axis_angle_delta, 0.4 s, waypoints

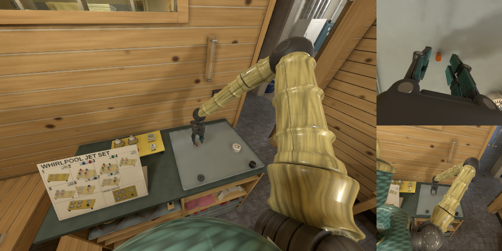R 703 -334 69, 0 1 -100, -9 -100 -1, 44. Base. Head -22 40. Camera 129 -32 753, 71 -28 -64, -37 -93 0

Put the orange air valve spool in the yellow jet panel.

position: 0.0 0.1 -1.9; rotation: 0.49 -0.83 -0.25 0.1
base: 0.0 0.0 0.0
head: 0.1 0.0
